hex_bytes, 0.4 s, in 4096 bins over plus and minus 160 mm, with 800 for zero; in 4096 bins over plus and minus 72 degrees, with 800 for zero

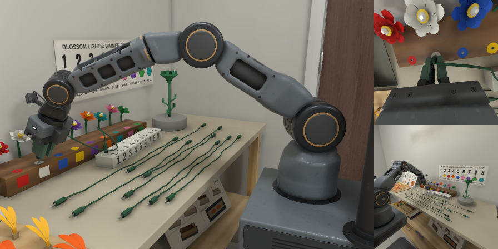R -372 279 797, -43 88 20, 44 1 90, 10. Base. Camera 366, 0 25 97, 100 0 0

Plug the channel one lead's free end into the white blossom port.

7C17FF86B800800800FFF800800800
